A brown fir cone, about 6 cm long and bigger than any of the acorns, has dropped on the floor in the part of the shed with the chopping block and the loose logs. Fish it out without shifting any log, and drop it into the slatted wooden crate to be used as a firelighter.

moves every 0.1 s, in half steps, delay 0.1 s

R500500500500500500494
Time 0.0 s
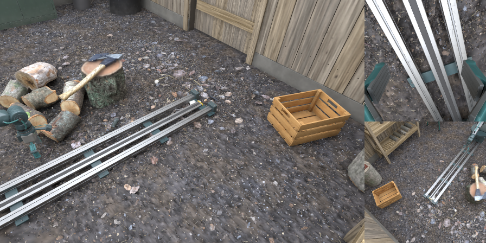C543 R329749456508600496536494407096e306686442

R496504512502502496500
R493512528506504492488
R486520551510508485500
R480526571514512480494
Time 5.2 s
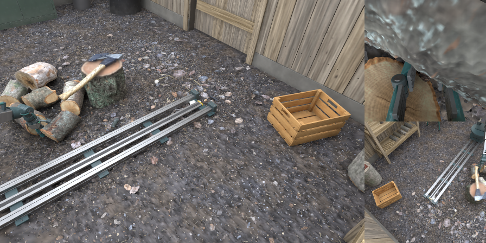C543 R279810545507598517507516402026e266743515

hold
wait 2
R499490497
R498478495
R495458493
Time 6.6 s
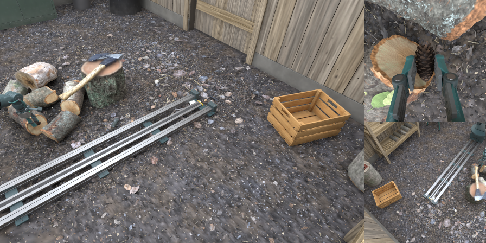C543 R279777539511598518510516402026e264711506

R590412471507486468500
R599422471505484462500
R602430471506484461500
R603434469505482460500
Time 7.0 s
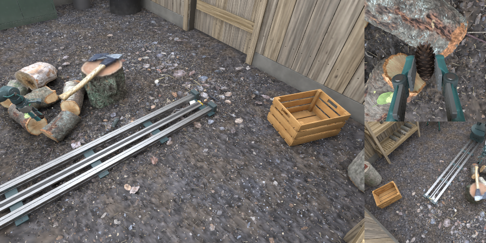C543 R295762534529593523522517404026e269701498

R602436471505482460500
R600438470502480461500
R593442471499480462500
R586446471498482463500
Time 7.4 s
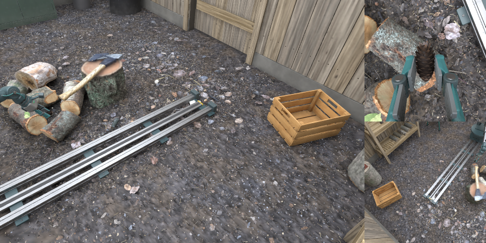C543 R314750528547583530537512408026e276695489

R572452476499484466500
R557460479500486473500
R541470485499490479500
R524482492499494488500
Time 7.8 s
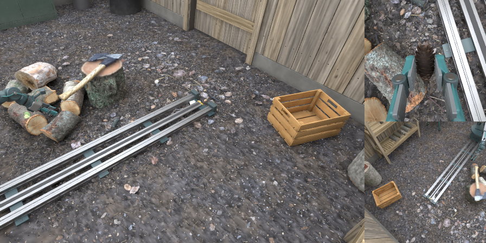C543 R326742523559573534548502412026e280693483

hold
hold
hold
hold
B503500499
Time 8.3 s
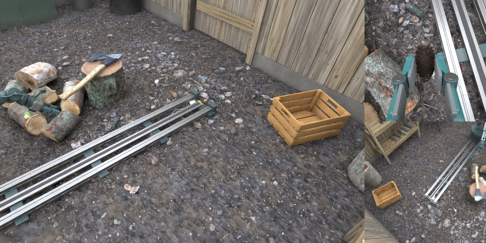C543 R328740523561571535549500413026e281693482

B508500497
B514500495
B520500493
B526500492
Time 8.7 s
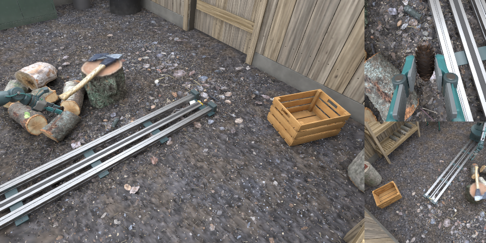C543 R335740524562571534548500412026e287693485

B531501490
B536501488
B542501486
B547502485
